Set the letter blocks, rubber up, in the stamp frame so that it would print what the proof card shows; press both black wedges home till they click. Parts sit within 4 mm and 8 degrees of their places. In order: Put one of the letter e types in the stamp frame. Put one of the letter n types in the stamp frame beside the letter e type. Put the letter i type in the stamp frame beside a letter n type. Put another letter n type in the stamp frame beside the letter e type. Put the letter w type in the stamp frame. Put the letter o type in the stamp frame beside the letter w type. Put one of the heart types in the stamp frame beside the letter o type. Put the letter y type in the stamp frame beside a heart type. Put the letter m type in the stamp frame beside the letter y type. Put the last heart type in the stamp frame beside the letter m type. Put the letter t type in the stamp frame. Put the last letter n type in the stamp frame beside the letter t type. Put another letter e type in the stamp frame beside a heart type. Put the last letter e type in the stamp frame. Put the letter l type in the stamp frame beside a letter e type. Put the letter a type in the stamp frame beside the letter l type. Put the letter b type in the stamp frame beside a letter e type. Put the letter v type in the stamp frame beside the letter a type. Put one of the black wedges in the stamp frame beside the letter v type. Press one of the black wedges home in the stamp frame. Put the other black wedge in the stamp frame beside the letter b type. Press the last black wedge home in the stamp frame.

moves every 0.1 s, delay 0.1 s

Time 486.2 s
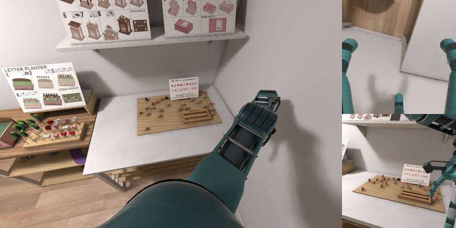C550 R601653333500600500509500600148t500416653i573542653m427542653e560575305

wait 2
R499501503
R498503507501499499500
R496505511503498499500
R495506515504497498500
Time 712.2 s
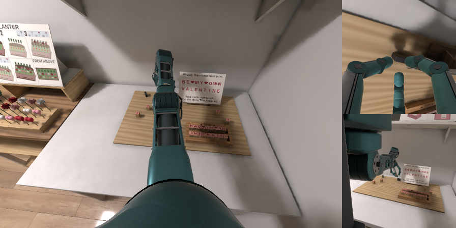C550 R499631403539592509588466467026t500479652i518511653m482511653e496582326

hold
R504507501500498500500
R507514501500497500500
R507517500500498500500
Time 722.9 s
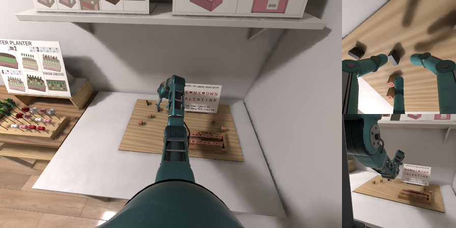C550 R486651395476597502539512409046t500469652i527516653m473516653e504613314

R494518500
R496516501
R499512500
R500507500
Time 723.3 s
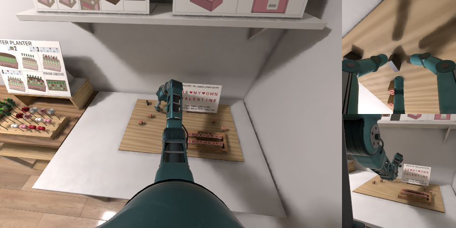C550 R484658395476597503537512408046t500469652i527516653m473516653e503615312

R500503500
hold
hold
hold
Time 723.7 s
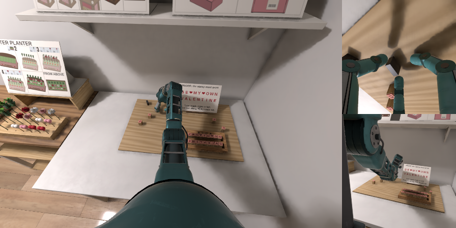C550 R484658395476597503537512408046t500469652i527516653m473516653e503616312

Rt500506500m504498500
hold
Rt500506500m504498500
Rt500503500m504498500
Rt500502500
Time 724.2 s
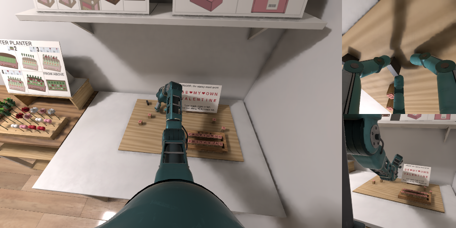C550 R484658395476597503537512408039t500475653i527516653m477513653e503616312

Rt500503500m505497499
Rt500504500m505497499
Rt500505499m506497498
Rt500506499m507496498
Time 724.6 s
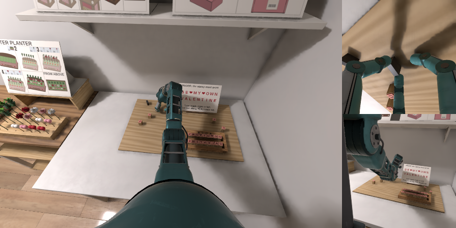C550 R484658395476597503537512408037t500476653i527516653m478513653e503616312

Rt500506497m507496497
hold
hold
R500492500
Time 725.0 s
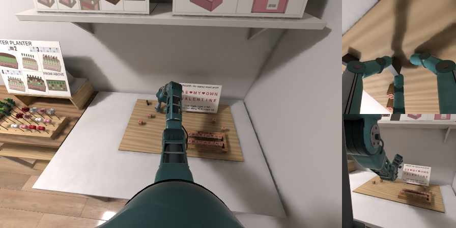C550 R484658395476597503537512408037t500477653i527516653m478513653e503616312

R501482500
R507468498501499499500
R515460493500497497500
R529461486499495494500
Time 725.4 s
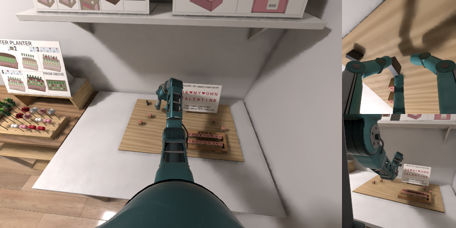C550 R487649394477597503538512409037t500477652i527516653m478513653e505614313

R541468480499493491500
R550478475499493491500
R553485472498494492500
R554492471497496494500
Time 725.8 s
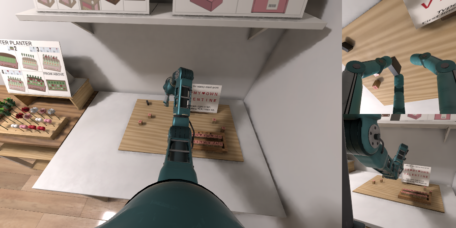C550 R508636383490599501548506413031t500481651i527516653m483510651e513614312

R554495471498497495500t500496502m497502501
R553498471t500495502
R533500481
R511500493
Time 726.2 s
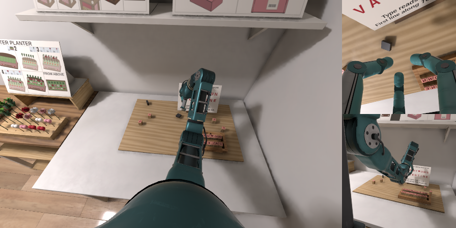C550 R527634373494600500551502414034t500477652i527516653m481511652e523617308

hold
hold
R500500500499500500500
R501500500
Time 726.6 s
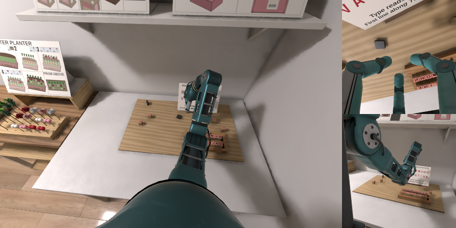C550 R528634372494600499551502414035t500477652i527516653m480512652e524617308

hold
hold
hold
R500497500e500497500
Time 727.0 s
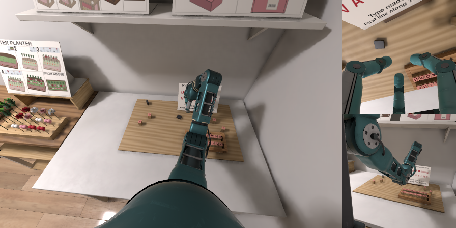C550 R528634372494600498551501414035t500477652i527516653m480512652e523616308

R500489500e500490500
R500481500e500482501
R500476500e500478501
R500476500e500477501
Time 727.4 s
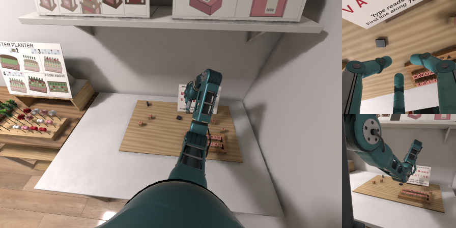C550 R528633372494600498551501414035t500477652i527516653m480512652e523615308

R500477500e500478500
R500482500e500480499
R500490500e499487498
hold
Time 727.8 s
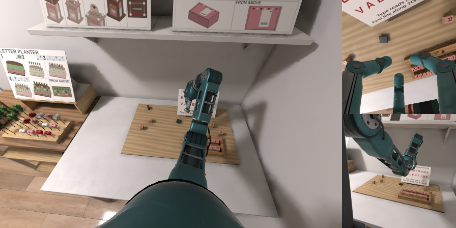C550 R528634372494600498551502414035t500477652i527516653m480512652e523616308

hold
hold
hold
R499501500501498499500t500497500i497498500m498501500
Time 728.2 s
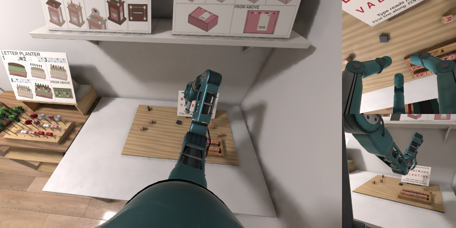C550 R528634372494600498551501414035t500477652i527516653m480512652e523617308

R492512502504488495500t500494500i498499500m495503500
R483526505508477490500
R478537507514468483500
R477541508521463477500
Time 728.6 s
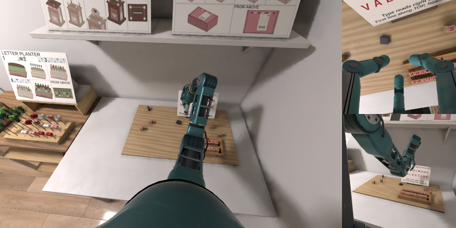C550 R523642374504600507570502428041t500471652i525515653m476514652e517624303

R480538507525464472500
R484534506526467469500
R487531504525471468500
R489528503523475470500
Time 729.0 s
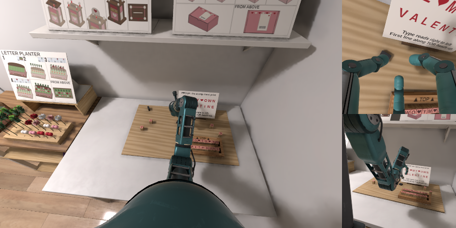C550 R516658378530582549594484470042t500471653i525515653m475515652e507640284

R493520501517481477500
R496512500510488485500
R498505500505495492500
hold
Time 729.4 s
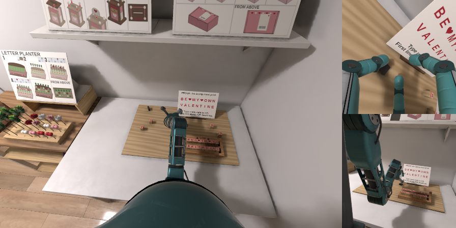C550 R514665379537558573591460487042t500471653i525515653m475515652e504646273

R500500500
hold
Ri497498501
hold
hold
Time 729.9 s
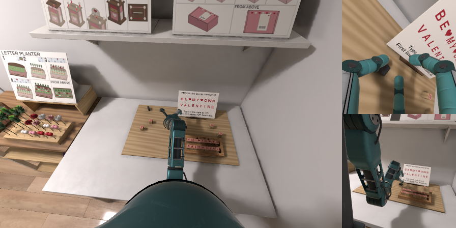C550 R514665379537557573590459486041t500471652i524514653m475515652e504646272

Ri497498501
Ri497498501
hold
Ri497498500
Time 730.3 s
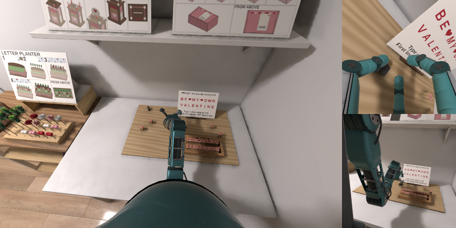C550 R514665379537557573590459486038t500471652i520512655m475515652e504646272

Ri497498500
Ri496498500
Ri496498500
Ri496497499
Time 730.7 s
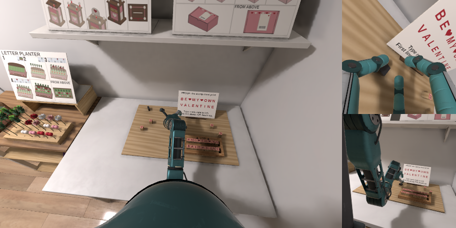C550 R514665379537557573590459486035t500471652i517510655m475515652e504646272

Ri495497499
Ri495497498
R500501500i495497498
R500508501498501501500
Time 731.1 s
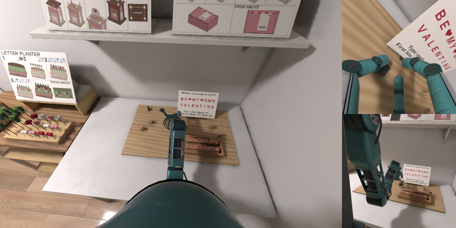C550 R514665380537557573590459486030t500471652i510506653m475515652e504646272

R499516501496502502500
R499516500
R499514500
R500511500
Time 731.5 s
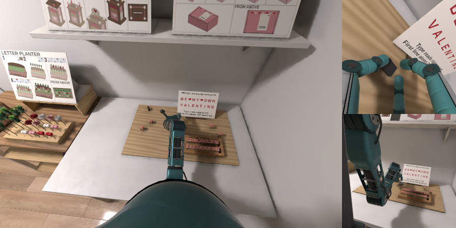C550 R513671380537560570591460486029t500471652i509505652m475515652e504646272

R500508500
hold
hold
hold
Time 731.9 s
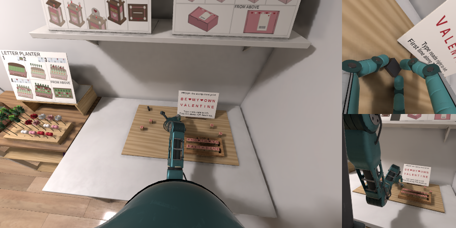C550 R513673380537560571591460486029t500471652i509505652m475515652e504646272

Rt500506500m503498500
hold
hold
Rm504498500
Rt500502500m503498501
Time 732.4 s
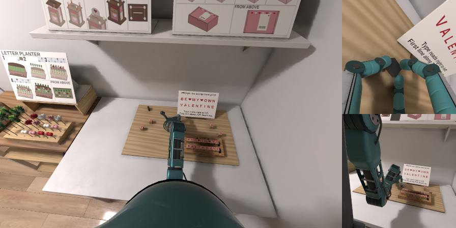C550 R513673380537560571591460486024t500476653i509505652m477513653e504646272

Rt500503499
Rt500504499m504498500
Rt500505498m506497498
Rm507496497
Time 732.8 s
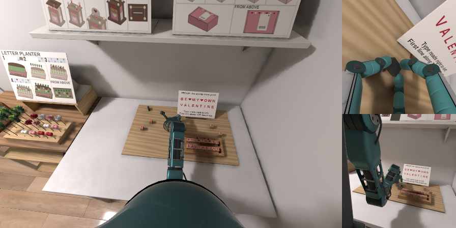C550 R513673380537560571591460486024t500476653i509505652m477513654e504646272

hold
hold
R500492500
R500482499499500501500
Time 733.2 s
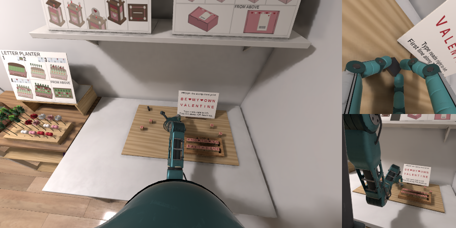C550 R513672380537560571591460486023t500476653i509505652m478513653e504646272

R500470498497503507500
R500462495493507516500
R501465490485511525500
R501474484477514532500
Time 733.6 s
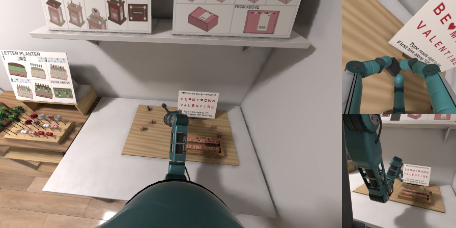C550 R513659377528575560596479481023t500476653i509505652m478513653e506642281

R501484480471515534500
R501493477467514533500
R501501475465514532500
R501509474465514530500
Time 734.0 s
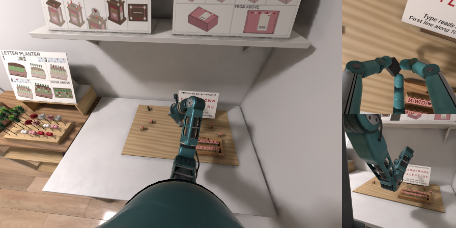C550 R512656364488599509590515458023t500476653i509505652m478513653e516632294

R501520475468513528500
R501529478472512525500
R501531486482509516500
R500529495493504506500
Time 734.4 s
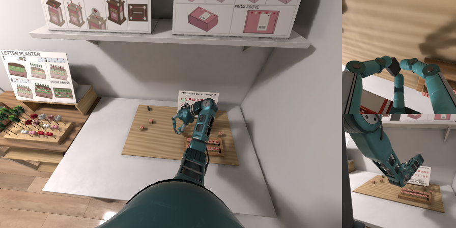C550 R511668356458589480576522439023t500476653i509505652m478513653e523629296

R500521499
R500513500
R500506500
R500502500501500499500
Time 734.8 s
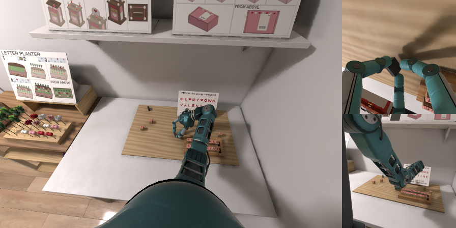C550 R511673356458589480576522439023t500476653i509505652m478513653e524629295

hold
hold
hold
R500502501
R500504501
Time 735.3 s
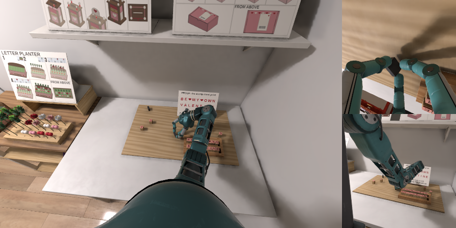C550 R512673356459589481576522439023t500476653i509505652m478513653e523630295

R500505500
R500504500
R500503500
hold
